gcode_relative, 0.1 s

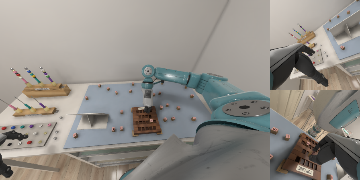R 333 -280 82, 0 0 -100, -74 67 0, 5, tips 15 31 124, 16 58 125, 6 45 63. L 428 256 160, 0 0 -100, -98 20 0, 96, tips 15 12 123, 21 -106 124, 4 -106 125. Base. Head -35 45. Camera 126 -47 551, 58 -41 -71, -57 -82 0

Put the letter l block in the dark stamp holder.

T1 G91 G1 X-3.0 Y2.1 Z-0.5 A0.1 B-0.1 C3.1 S0.0
